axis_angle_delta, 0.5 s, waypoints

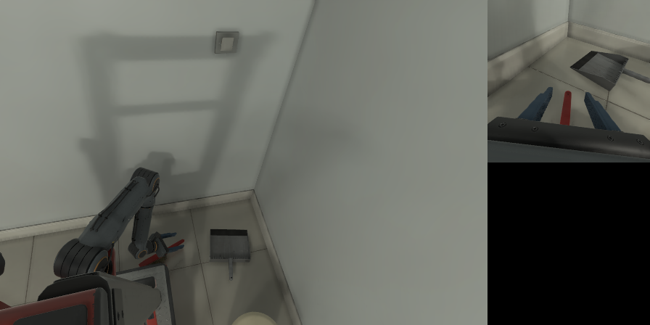R 434 -342 109, 28 -76 -59, -94 -34 0, 78. Camera -305 -261 1786, 57 -29 -77, -28 -95 15

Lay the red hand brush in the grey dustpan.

position: -0.1 -0.2 -6.4; rotation: 0.86 0.49 -0.12 0.4; gripper: 4.4
